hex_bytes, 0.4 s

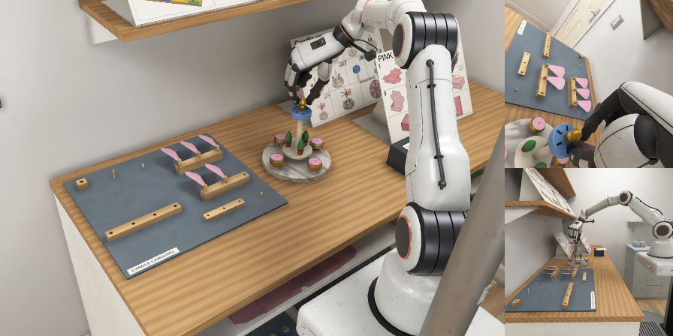R 169 685 1257, -9 99 14, -99 -7 -14, 4, tips 30 47 177, 30 83 177, 9 62 106, -14 57 93, -31 55 85. Base. Camera 898, 2 60 80, 100 -4 0

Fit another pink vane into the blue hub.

80888C64D8068117F3F8F8008008008037EE800800800800800800800800800800800800800
